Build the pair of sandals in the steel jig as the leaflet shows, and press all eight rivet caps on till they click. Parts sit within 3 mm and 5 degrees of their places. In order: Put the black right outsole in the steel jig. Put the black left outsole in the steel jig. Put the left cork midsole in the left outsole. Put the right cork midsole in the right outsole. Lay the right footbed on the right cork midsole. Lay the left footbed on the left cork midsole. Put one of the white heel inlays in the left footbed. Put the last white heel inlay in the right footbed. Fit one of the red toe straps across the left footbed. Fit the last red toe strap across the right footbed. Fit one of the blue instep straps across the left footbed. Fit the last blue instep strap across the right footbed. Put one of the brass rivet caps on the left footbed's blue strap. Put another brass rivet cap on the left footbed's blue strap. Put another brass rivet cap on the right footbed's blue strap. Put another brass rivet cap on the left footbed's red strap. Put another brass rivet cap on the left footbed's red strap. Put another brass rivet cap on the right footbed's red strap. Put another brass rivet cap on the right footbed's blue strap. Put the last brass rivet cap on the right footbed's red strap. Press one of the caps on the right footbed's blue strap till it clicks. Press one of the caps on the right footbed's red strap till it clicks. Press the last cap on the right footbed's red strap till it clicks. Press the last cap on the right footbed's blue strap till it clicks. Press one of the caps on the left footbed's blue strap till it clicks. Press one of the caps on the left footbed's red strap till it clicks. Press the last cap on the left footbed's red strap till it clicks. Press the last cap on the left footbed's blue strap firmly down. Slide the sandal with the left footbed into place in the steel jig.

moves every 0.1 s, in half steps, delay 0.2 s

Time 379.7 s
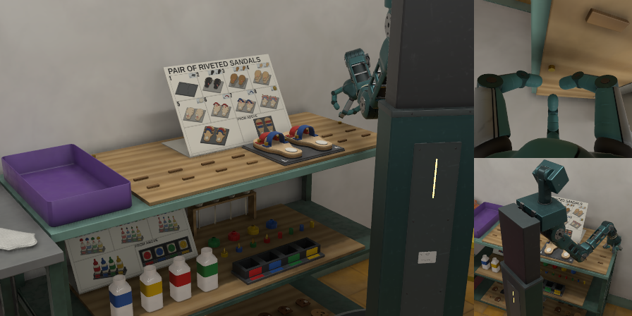C518 R593643806462586535409474466029t500474637i517510636m481511637e605611718

R500500500500500500500t500503499i498499499m502499499
Rt500506497i493496495m507496495
Rt500501500i499500500m501500500
Rt500503499i496498498m504497498
Rt500500502i504502503m497502503
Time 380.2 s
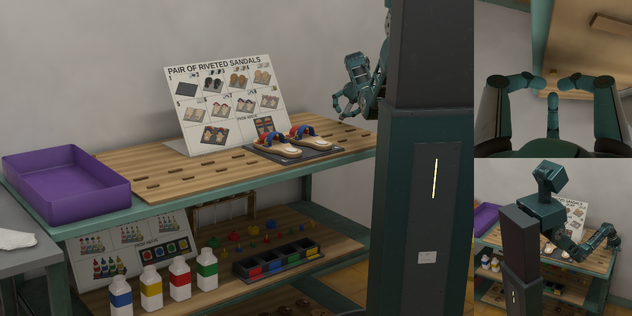C518 R593644806463586535409474467018t500480635i513508634m486508635e605612718

Rm497502502
hold
hold
R493514505
R487526510
R485528511
